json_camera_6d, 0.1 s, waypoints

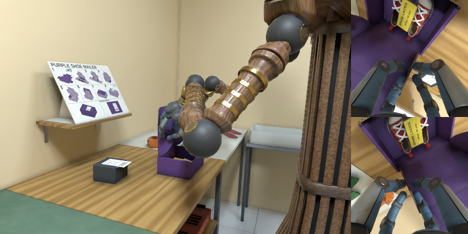R 34 52 1411, -57 81 16, -82 -57 -5, 28, tips 0 -23 179, 22 0 179, 0 24 179, -23 0 179. L -42 77 1224, -44 76 48, 62 64 -46, 28, tips 0 23 179, 22 0 179, -1 -25 180, -22 0 179. Base. Camera 471, 3 -99 -16
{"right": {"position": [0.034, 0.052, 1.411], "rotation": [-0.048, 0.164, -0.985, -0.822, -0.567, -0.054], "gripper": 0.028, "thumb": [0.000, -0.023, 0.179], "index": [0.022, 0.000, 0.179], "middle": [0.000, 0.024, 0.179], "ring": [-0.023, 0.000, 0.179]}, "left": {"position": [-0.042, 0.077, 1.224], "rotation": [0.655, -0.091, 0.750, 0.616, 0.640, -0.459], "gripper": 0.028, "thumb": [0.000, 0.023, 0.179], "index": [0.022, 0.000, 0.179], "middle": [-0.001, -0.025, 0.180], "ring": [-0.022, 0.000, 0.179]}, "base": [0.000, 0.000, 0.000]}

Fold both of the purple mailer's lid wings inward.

{"right": {"position": [0.029, 0.053, 1.403], "rotation": [-0.212, 0.097, -0.972, -0.781, -0.614, 0.110], "gripper": 0.013, "thumb": [0.000, -0.022, 0.178], "index": [0.023, 0.000, 0.179], "middle": [-0.001, 0.019, 0.177], "ring": [-0.023, 0.000, 0.179]}, "left": {"position": [-0.040, 0.077, 1.234], "rotation": [0.525, -0.166, 0.835, 0.702, 0.639, -0.314], "gripper": 0.012, "thumb": [0.000, 0.021, 0.178], "index": [0.022, 0.000, 0.179], "middle": [-0.002, -0.020, 0.177], "ring": [-0.023, 0.000, 0.179]}, "base": [0.000, 0.000, 0.000]}
